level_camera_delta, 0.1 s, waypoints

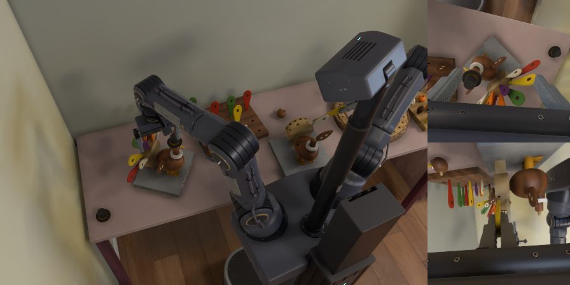R 498 1153 1046, -91 31 -26, 28 0 -96, 6. L -175 978 753, 0 100 0, -91 0 -42, 110. Base. Camera 1318, 0 79 61, 100 0 0

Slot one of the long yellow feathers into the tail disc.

R493501498500500500494 L500500500500500500500 B500500500
